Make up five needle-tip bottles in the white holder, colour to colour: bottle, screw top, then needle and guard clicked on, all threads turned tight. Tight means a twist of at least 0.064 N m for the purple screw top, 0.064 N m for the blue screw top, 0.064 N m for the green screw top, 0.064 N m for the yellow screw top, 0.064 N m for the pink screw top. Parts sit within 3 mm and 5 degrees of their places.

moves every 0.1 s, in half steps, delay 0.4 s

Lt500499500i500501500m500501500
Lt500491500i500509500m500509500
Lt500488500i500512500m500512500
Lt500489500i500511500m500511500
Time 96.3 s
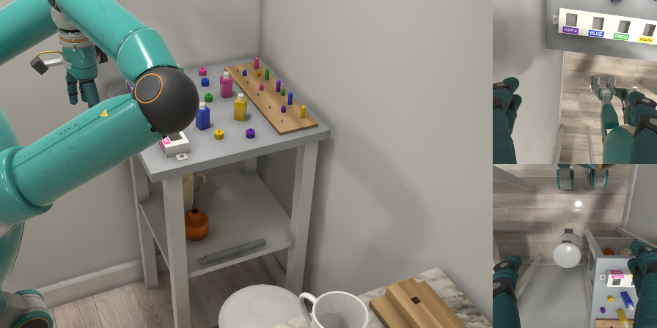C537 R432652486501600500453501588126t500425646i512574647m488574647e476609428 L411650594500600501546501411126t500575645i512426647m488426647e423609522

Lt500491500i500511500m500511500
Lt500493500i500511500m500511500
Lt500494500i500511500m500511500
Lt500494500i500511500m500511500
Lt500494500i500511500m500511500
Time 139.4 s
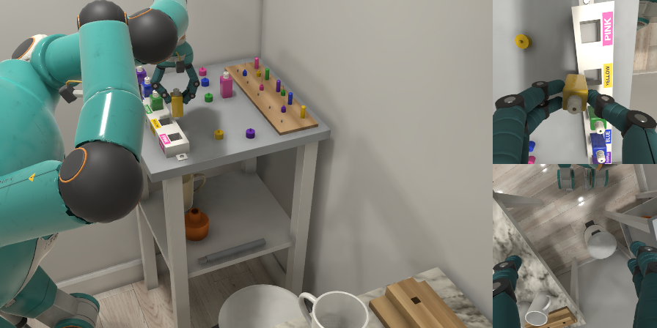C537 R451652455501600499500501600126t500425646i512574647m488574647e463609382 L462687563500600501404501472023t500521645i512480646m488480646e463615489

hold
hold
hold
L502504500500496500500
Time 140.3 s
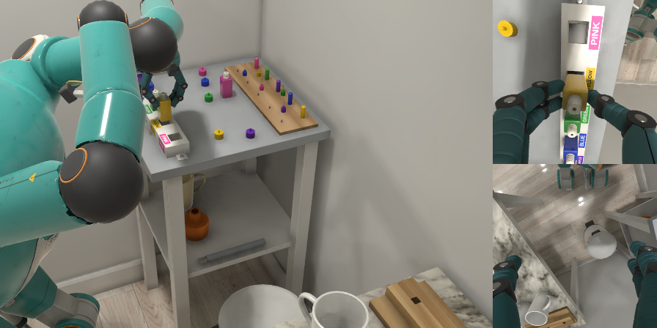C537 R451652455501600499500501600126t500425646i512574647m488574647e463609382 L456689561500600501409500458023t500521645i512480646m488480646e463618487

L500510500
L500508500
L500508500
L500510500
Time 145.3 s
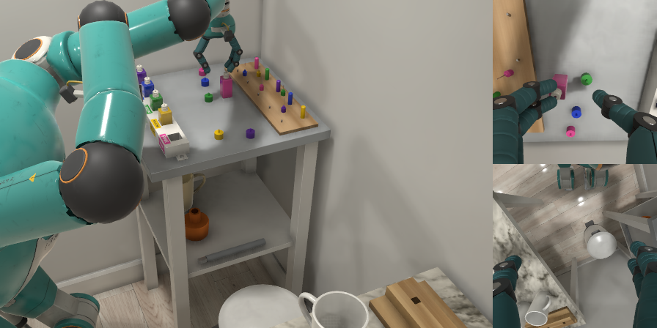C537 R451652455501600500500500600126t500425646i512574647m488574647e463609382 L489686602499600500406499467042t500530645i512471646m488471646e476621529

hold
hold
L500504500
L500510500500498500500
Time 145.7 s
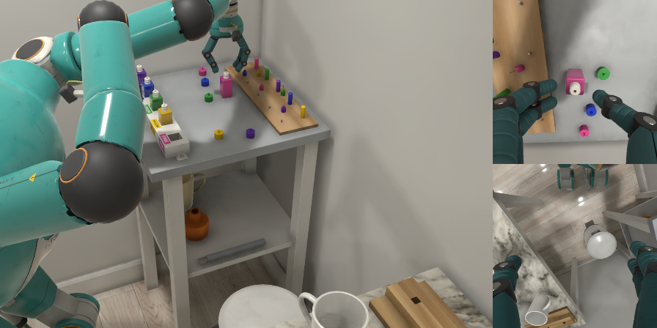C537 R451652455501600499500501600126t500425646i512574647m488574647e463609382 L493689607500600500405500468042t500530645i512471646m488471646e477624534

L500522500
L500532500500498500500
L500534500
L500530500
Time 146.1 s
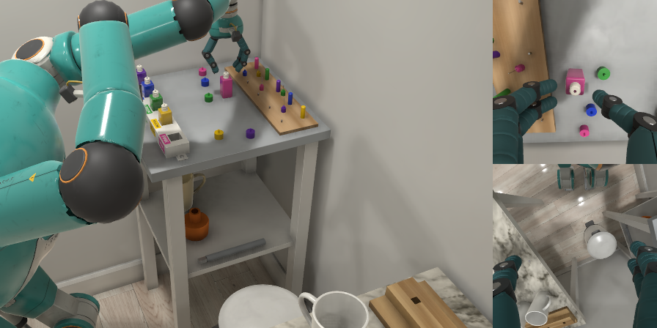C537 R451652455501600499500501600126t500425646i512574647m488574647e463609382 L493689607500600500405500468042t500530645i512471646m488471646e477624534

L498522500
L500514500
L500508500
hold
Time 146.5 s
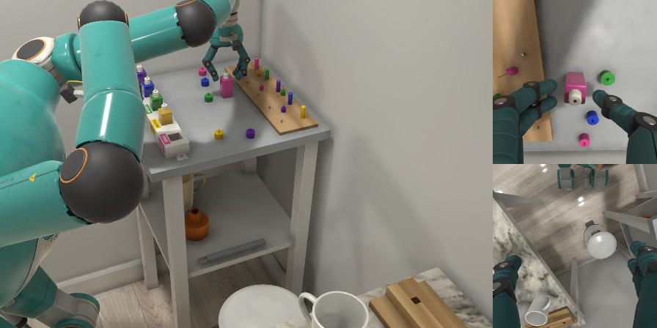C537 R451652455501600499500501600126t500425646i512574647m488574647e463609382 L493696607500600500406500467042t500530645i512471646m488471646e478627534

L500500500
hold
hold
Le493478505
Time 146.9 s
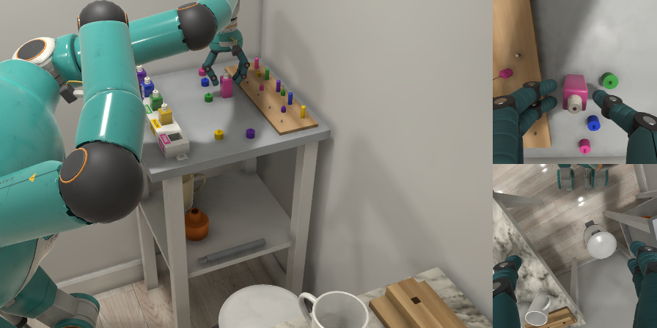C537 R451652455501600499500501600126t500425646i512574647m488574647e463609382 L493699607500600500406500467042t500530645i512471646m488471646e478629534

Le483452511
Le478442517
Le475444521
L500500498e472446524
Lt500495500i500504500m500504500e477460519
L500498498
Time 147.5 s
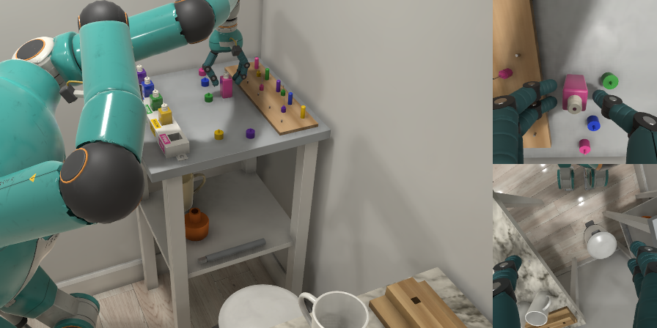C537 R452652455500600499500501600126t500425646i512574647m488574647e463609382 L493699607500600500406500467042t500530645i512471646m488471646e477624535

Li500504500m500504500
Lt500496500i500504500m500504500
Lt500496500i500504500m500504500
Lt500496500i500504500m500504500
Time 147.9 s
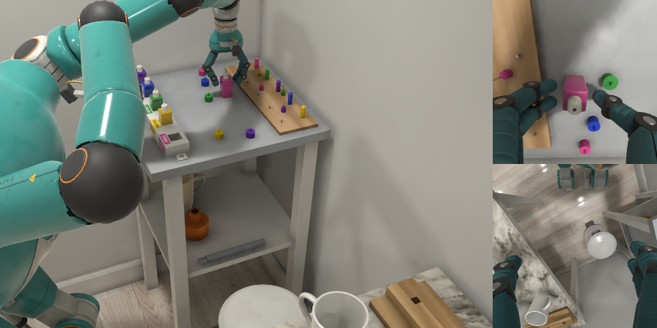C537 R451652455501600499500501600126t500425646i512574647m488574647e463609382 L492699607500600500406500467039t500528645i512472646m488472646e471613540

Lt500496500i500504500m500504500
Lt500496500i500504500m500504500
Lt500501500i500504500m500504500
Lt500497499i500502500m500501500
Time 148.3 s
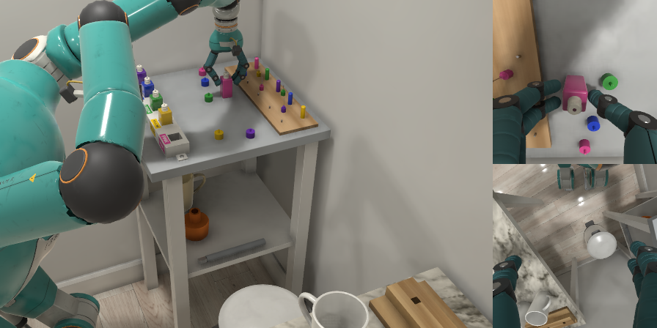C537 R451652455501600499500501600126t500425646i512574647m488574647e463609382 L493699606500600500406500467030t500524645i512476646m488476646e471613540

L500494500t500493498i500504499m500504499
L500482500t500487496i500506498m500506498
L495474487t500489496e491478486
L481474457t500489496i500508497m500509497e487464460
L469478431500498500500i500509497e484460435
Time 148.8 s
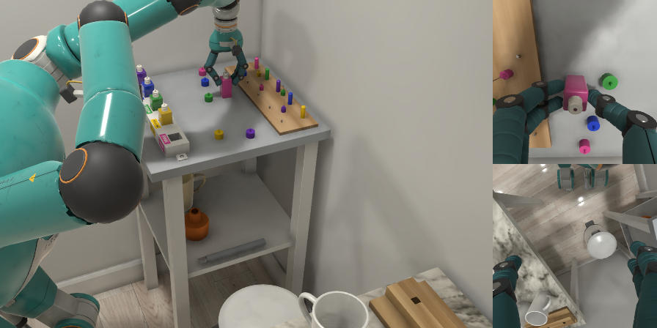C537 R451652455501600499500501600126t500425646i512574647m488574647e463609382 L492698607500600500406500467025t500522645i512480647m488479647e471613540

L460484415e479462419
L455488408502496502500e474464414
L456488406
L456486406500496502500
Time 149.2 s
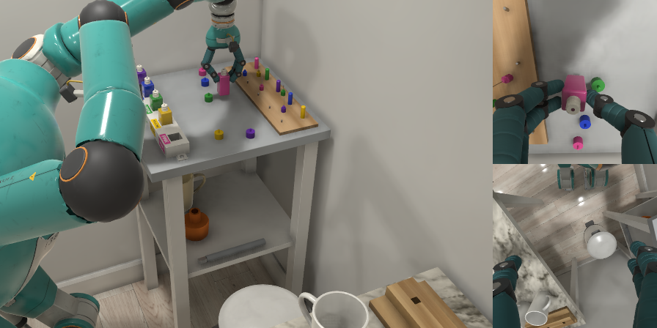C537 R451652455501600499500501600126t500425646i512574647m488574647e463609382 L490693600500600500406500467023t500520645i512479646m488479646e469608536

L454488405
L456488406498498500500e452478415
L456488406498496500500e443482415
L455488408500496502500
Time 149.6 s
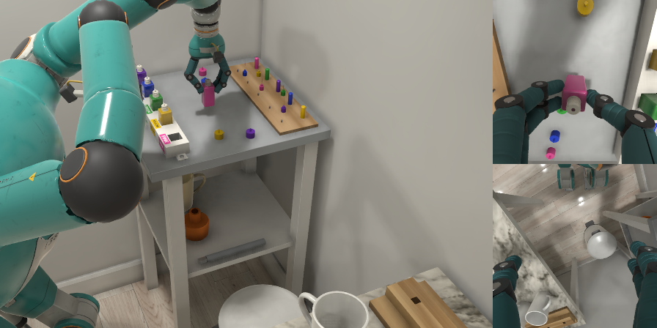C537 R451652455500600499500501600126t500425646i512574647m488574647e463609382 L479690577500600501407500464023t500520645i512480646m488479646e462599512

L458492413500496502500e453522401
L467498429e470542409
L481504459e488540444
L493504486
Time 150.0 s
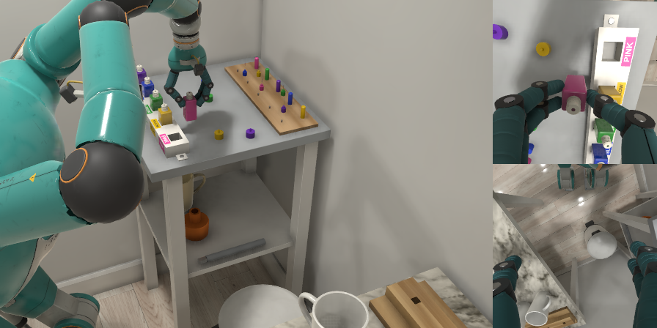C537 R451652455500600499500501600126t500425646i512574647m488574647e463609382 L470688559501600501408501462023t500520645i512480646m488479646e453596497

hold
hold
hold
hold
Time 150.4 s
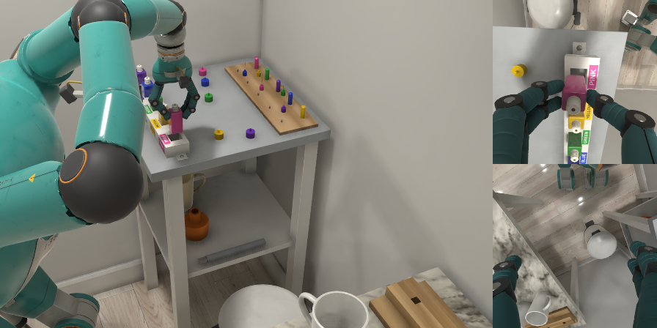C537 R451652455500600499500501600126t500425646i512574647m488574647e463609382 L465688546500600501408501461023t500520645i512480646m488479646e445603478

hold
hold
hold
hold
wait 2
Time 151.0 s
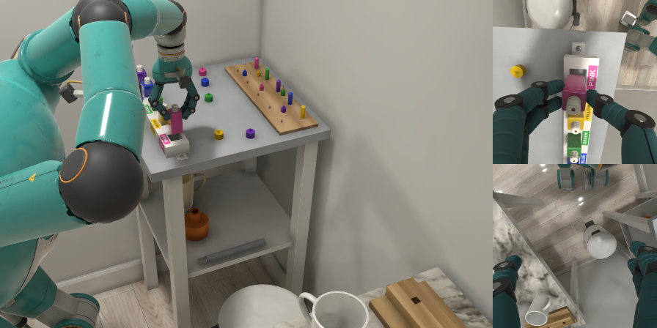C537 R451652455501600499500501600126t500425646i512574647m488574647e463609382 L465688546500600500408500461023t500520645i512480646m488479646e446603478

R503500488
R506500475
R511500453
R516500432
R519502418
R520500412
R519500416e451522427
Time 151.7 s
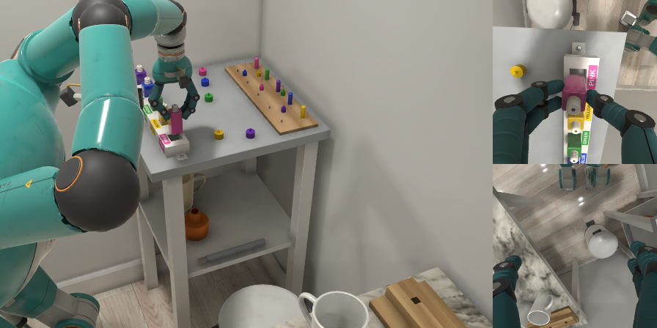C537 R452652451501600500500500600126t500425646i512574647m488574647e462610380 L465688546500600500408500461023t500520645i512480646m488479646e446603478

R517500426e450516439
R512500445
R510500467
R505500487
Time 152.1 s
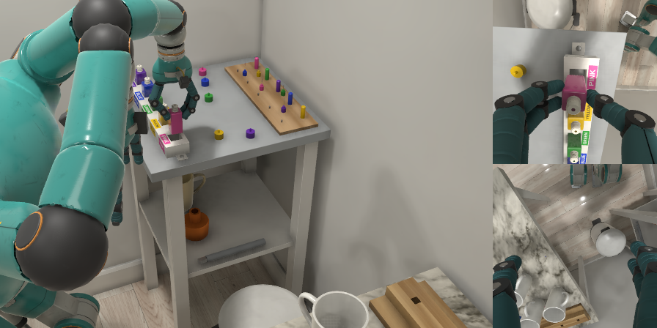C537 R457652431500600500500500600126t500425646i512574647m488574647e452617359 L465688546500600500408500461023t500520645i512480646m488479646e446603478

hold
hold
R500500500 L500500498500498500500
L499500494500494500500e499512487
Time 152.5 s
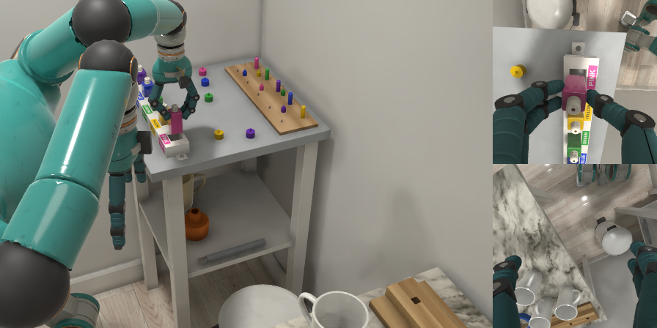C537 R459652423500600500500500600126t500425646i512574647m488574647e447619353 L465688546500600500408500461023t500520645i512480646m488479646e446603478

L498500489500494500500e500518484
L498502491500496500500e501518486
L498504498e506518491
L498508500e510522492
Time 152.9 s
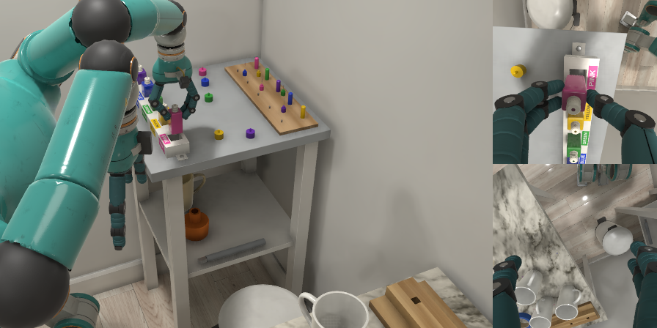C537 R459652423500600500500500600126t500425646i512574647m488574647e447619353 L465688546500600500409500459023t500520645i512480646m488479646e445603478

L500508500e512520494
L500510500e511520496
L500510500e511522496
L500510500e510522494
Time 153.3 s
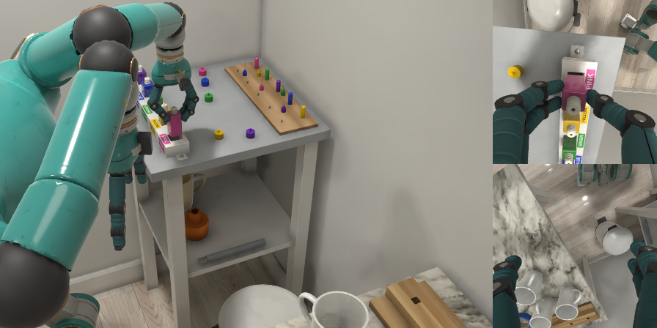C537 R459652423500600500500500600126t500425646i512574647m488574647e447619353 L464688544500600500410500457023t500520645i512480646m488479646e446607475

L500508500e509522496
L500508500e511522498
L500508500e509522496
L500510500
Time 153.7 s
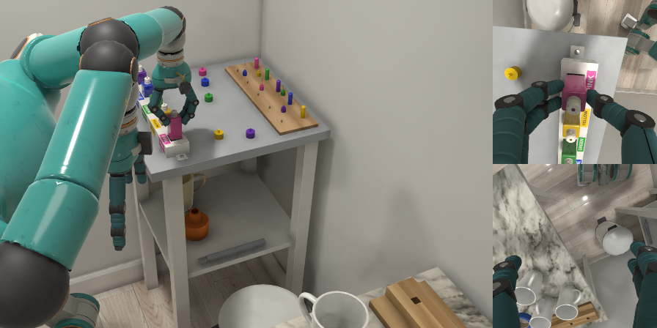C537 R459652423500600500500500600126t500425646i512574647m488574647e447619353 L464691544500600500410500457023t500520645i512480646m488479646e448612474

L500510500
L500510500
L500510500
L500510500
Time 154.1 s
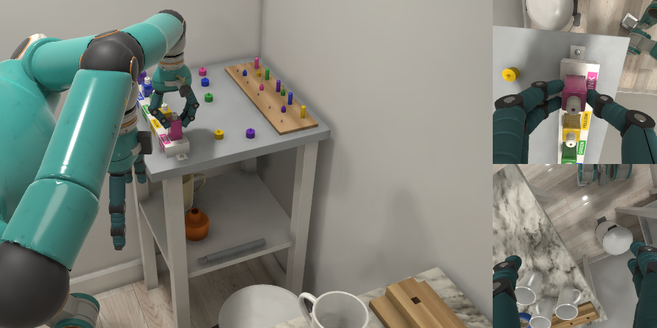C537 R459652423500600500500500600126t500425646i512574647m488574647e447619353 L464693544500600500410500457023t500520645i512480646m488479646e451617472

L500510500
L500508500
L500506502
L500504502
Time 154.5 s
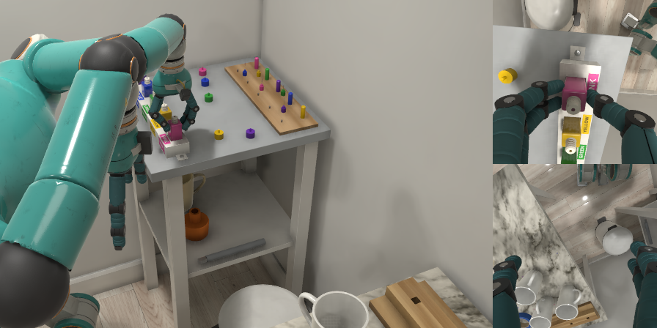C537 R459652423500600500500500600126t500425646i512574647m488574647e447619353 L464695544500600500410500457023t500520645i512480646m488479646e451618473

L500504500
L500506500
L500500500
hold
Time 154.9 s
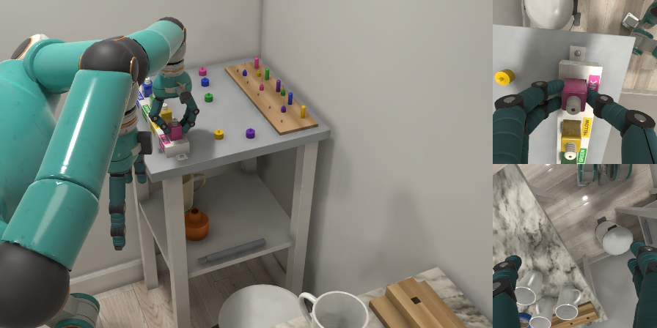C537 R459652423500600500500500600126t500425646i512574647m488574647e447619353 L464697544500600500410500457023t500520645i512480646m488479646e452619473

hold
hold
hold
hold
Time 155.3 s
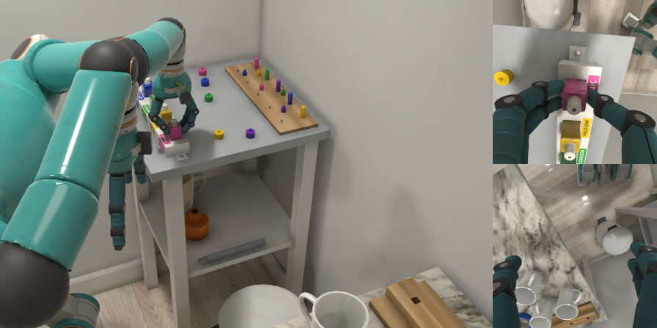C537 R459652423500600500500500600126t500425646i512574647m488574647e447619353 L464697544500600500410500457023t500520645i512480646m488480646e452619473

Lt500491498
Lt500495499i500504499m500504499
Lt500500499i500499500m500499500
Lt500501499i500498500m500498500
Lt500503500i500497500m500497500
Lt500504500i500496500m500496500
Lt500506500i500495500m500495500
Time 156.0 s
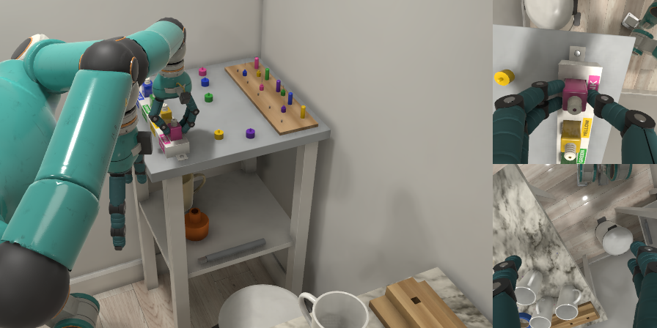C537 R459652423500600500500500600126t500425646i512574647m488574647e447619353 L464697544500600500410500457024t500521646i512480646m488480646e452620473

Lt500504500m500497500
Lm500498500
Lt500501500
hold
L500492500
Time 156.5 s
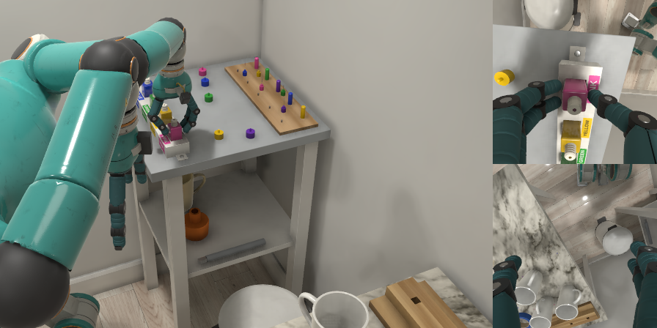C537 R459652423500600500500500600126t500425646i512574647m488574647e447619353 L464697544500600500410500457033t500525645i512476646m488475646e452620473

L500482500
L500464500
L502448500e489494493
L519450506500504500500e502502500
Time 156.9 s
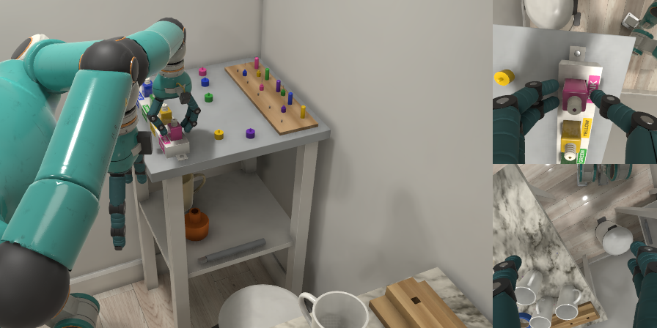C537 R459652423500600500500500600126t500425646i512574647m488574647e447619353 L464697544500600500410500457037t500528645i512473646m488473646e452620473

L548466515500514502500
L571488522500522502500
L583510525500528500500
L584524525500530498500
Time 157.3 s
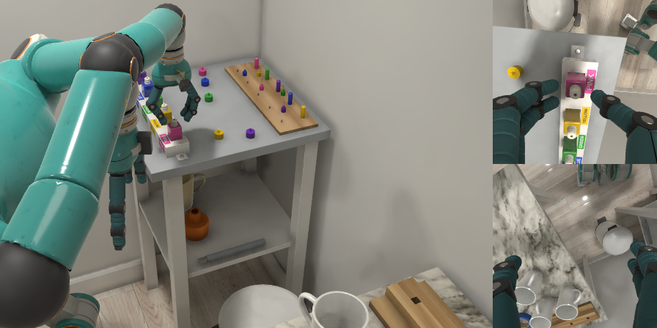C537 R459652423500600500500500600126t500425646i512574647m488574647e447619353 L465688544501600500410501457037t500528645i512473646m488473646e450617472

L584530525500532498500e541514544
L583536525498532500500e539510546
L583536525498532498500
L579536524500532498500
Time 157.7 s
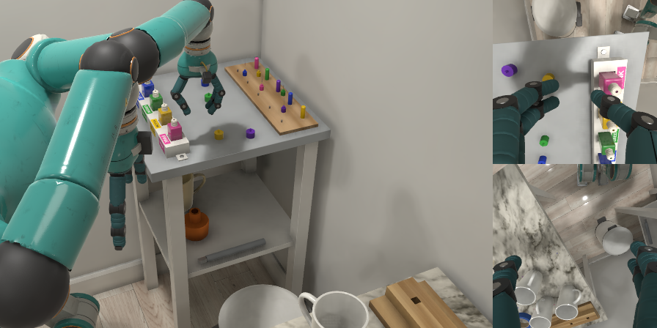C537 R459652423500600500500500600126t500425646i512574647m488574647e447619353 L481686549499600500403499474037t500528645i512473646m488473646e456618478

L569536520500532498500
L552532516500528498500
L529526509500522498500
L512516503500514498500
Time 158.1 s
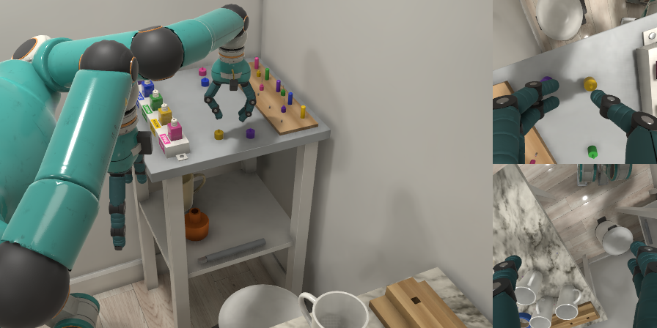C537 R459652423500600500500500600126t500425646i512574647m488574647e447619353 L499694555499600500400499499037t500528645i512473646m488473646e465622488

L504506501
hold
hold
hold
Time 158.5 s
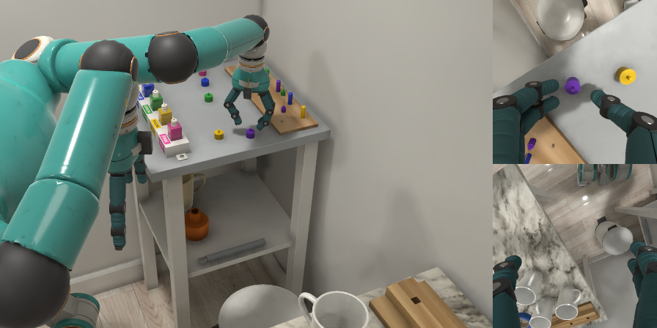C537 R459652423500600500500500600126t500425646i512574647m488574647e447619353 L509701558499600500402499518037t500528645i512473646m488473646e471627495

L498508500t500496500i500504500m500504500
L498516500
L498524500t500496500i500504500m500504500
L498528502t500499500i500501500m500501500e505508505
L500522502t500495499i500503499m500504499
